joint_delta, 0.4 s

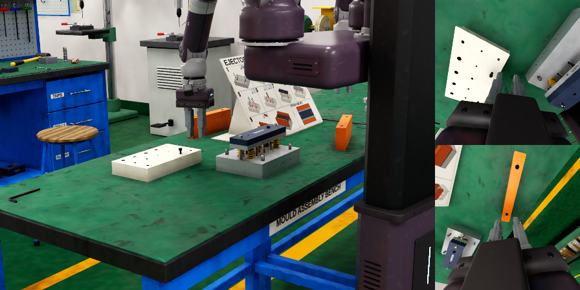R joints 45 33 35 91 1 20 -7, 329 -453 179, 1 0 -100, -63 -78 -1, 26. L joints -24 64 25 57 1 34 -40, 502 -5 96, -1 0 -100, -89 -45 1, 23. Torso joints 903. Base. Camera -757 1122 487, 70 -67 -25, -70 -72 -2

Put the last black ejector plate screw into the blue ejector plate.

L545537481465499515744500 B500500500
